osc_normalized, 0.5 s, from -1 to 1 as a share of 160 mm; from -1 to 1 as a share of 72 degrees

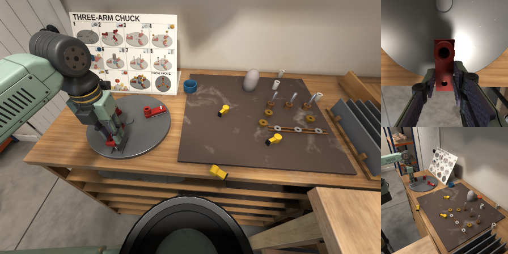R 537 212 943, 0 0 -100, -14 -99 0, 27. Camera 232 -4 1337, 63 -4 -78, -6 -100 0

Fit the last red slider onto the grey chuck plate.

[-0.001, 0.012, -0.050, 0.001, 0.000, 0.003, 0.70]
